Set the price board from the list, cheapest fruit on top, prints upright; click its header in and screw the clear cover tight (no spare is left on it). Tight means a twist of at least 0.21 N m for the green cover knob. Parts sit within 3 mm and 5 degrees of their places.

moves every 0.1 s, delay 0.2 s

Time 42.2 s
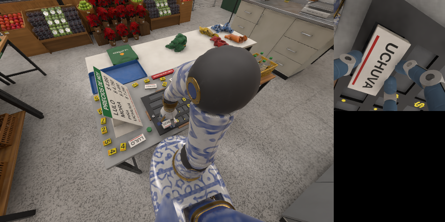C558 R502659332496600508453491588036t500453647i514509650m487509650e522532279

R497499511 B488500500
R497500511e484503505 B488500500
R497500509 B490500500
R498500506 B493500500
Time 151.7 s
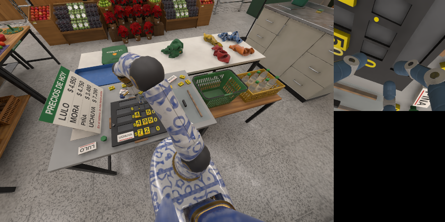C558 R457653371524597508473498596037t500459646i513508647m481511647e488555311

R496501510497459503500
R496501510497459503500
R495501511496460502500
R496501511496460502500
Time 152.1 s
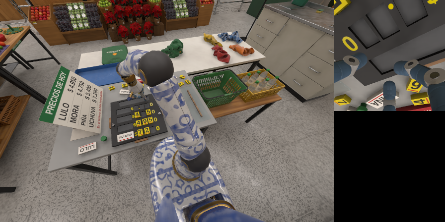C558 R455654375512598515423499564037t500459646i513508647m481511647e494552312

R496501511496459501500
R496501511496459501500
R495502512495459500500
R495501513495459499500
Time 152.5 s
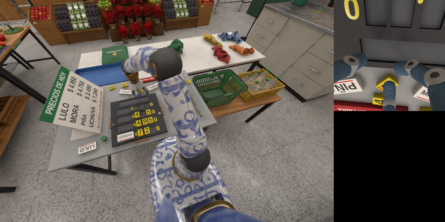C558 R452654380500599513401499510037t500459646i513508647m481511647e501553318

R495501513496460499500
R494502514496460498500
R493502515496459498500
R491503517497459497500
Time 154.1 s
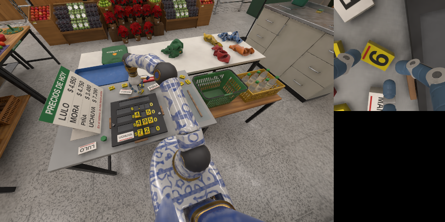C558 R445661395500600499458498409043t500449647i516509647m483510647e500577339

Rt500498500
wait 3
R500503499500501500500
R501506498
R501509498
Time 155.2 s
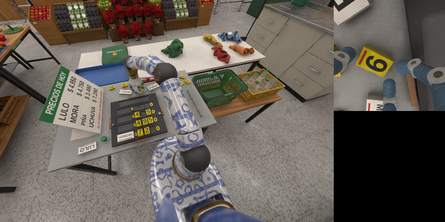C558 R445665395500600499457499410047t500444647i516510647m483510647e500578339

R500502500
hold
hold
hold
Rt500508499i497498500m503498500
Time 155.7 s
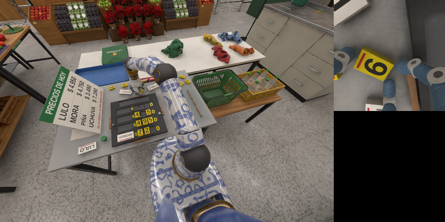C558 R445667395500600499457499410047t500444647i516510647m483510647e500579340

hold
Rm503498500
Rt500502500i497498500m503498500
Rt500503501m503498500
Rt500504501i497498500m503498500
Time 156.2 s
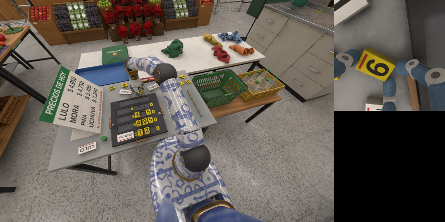C558 R445667395500600499457499410039t500450646i514508647m486508647e500579340

Rt500505501i497498500m503498500
Ri497497500
Rt500505500m503497500
Rt500506499i497496499m503496499
hold
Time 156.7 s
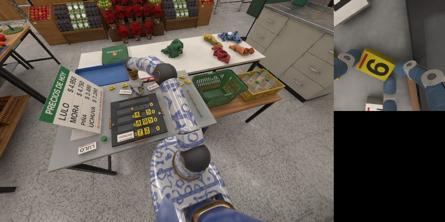C558 R445666395500600499457499410035t500451648i512508648m488508649e500579340

hold
R500495500
R501487499
R503477492500502501500
R507471483500506501500
R513473470500517500500
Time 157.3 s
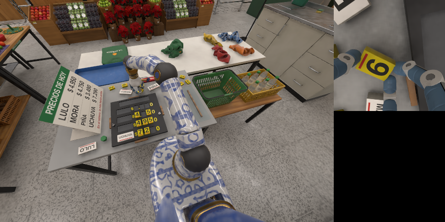C558 R446663394499600499457498410035t500451647i512507649m489507649e500578339

R517479460500529500500
R519486458500537500500
R518492460500541500500
R516496463499542500500
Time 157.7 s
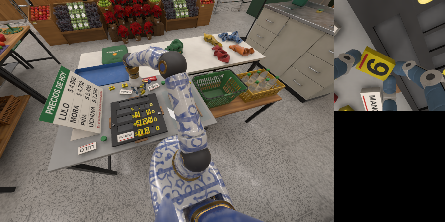C558 R451653381498600500432499427035t500451647i512507649m489507649e506562330

R515497465499542500500
R514498466499542500500
R514499466500543500500
R514500467500543500500
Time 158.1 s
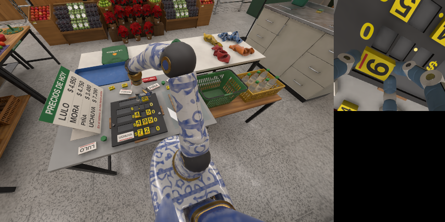C558 R458651366498600501402499479035t500451647i512507649m489507649e509549317

R514500467499542500500
R514500466499542500500
R514500465499542500500
R515501463499541500500
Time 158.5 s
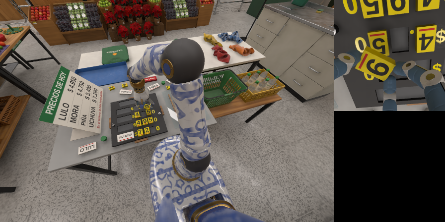C558 R464651352499600502408499540035t500451647i512507649m489507649e511541304

R516502462499540500500
R518505458499537500500
R518509456499532500500
R515515464499520499500
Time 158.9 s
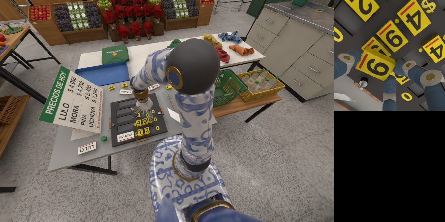C558 R471652336500600501447499585035t500451647i512507649m489507649e514536292

R510518477499508499500
R504513489499502500500
hold
hold
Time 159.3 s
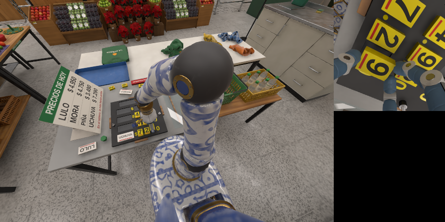C558 R477658323501600501470500595035t500451647i512507649m489507649e516534285

R500500501
hold
hold
R501502500500500501500
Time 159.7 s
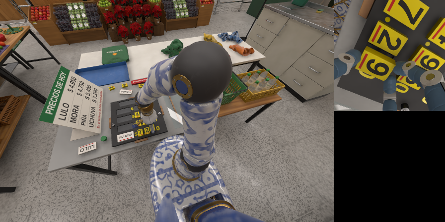C558 R477659323501600500470500595035t500451647i512507649m489507649e516534286

R502505500500501502500
R502506499
R501506500
R500506500
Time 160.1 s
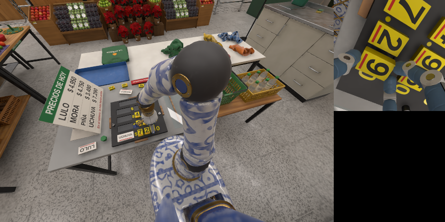C558 R477660323499600500471500596035t500451647i512507649m489507649e516534286

R500505500
R500503500
hold
Rt500500499
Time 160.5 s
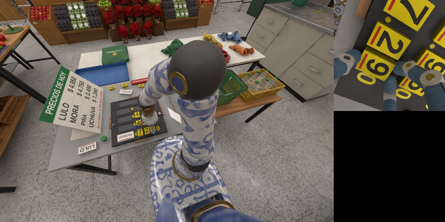C558 R477662323499600500471499596035t500451647i512507649m489507649e515535288

hold
Rt500491499i503502500m497502500
Rt500489500i503502500m497502500
Ri503503500m497503500
Rt500498500i503502500m497503500
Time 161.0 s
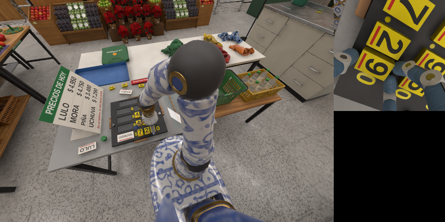C558 R477663323499600500471499596039t500445646i512507648m488507648e514535288

Rt500503501
Ri501500501m499500501
hold
Rt500501500
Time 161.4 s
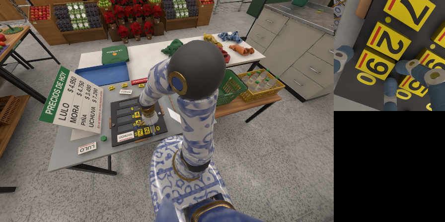C558 R477663323499600500471499596047t500441647i515510648m485510648e514535288

Rm500498501
hold
Rm500497500
R500501499499500500500
Rm498498499
Rm497500500
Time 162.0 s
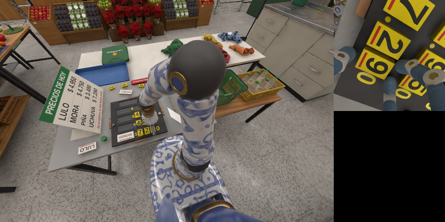C558 R477662323499600500471499596044t500443647i515509649m486508649e514535288

R500500500i500500499m497502500
R500494500i500499499m498503500
R501488501m500503500
R501489502i501500500m501501500
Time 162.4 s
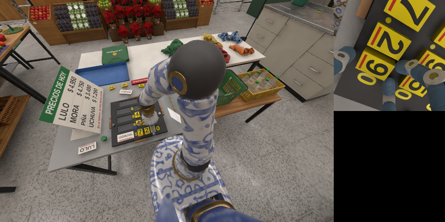C558 R477662323499600500471500596046t500443647i515509648m484509649e514535288

Rt500501500i501501500m501499499
Ri502501499m499499499
hold
R501496502t500500499m499500499
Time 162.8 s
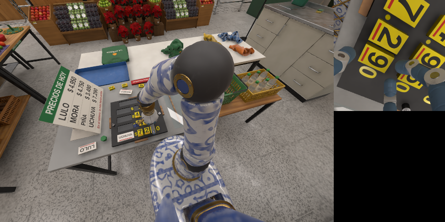C558 R478659323499600500471500596046t500443647i515509648m484510648e516534286

R502487508500499500500
R505480519500496500500
R510479536500489500500
R513483549500481499500
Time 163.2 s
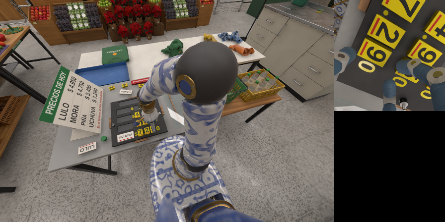C558 R478655325499600500469500595047t500444646i516510647m483510647e517534285

R515488555500475499500
R515493556501470499500
R515496555501467500500
R514498554501466500500
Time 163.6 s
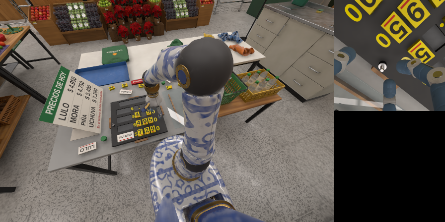C558 R483649346499600499443500582047t500444646i517510647m483510647e518535290

R514499553501466500500
R514500553501465500500
R514501553501465500500
R514503554501466500500
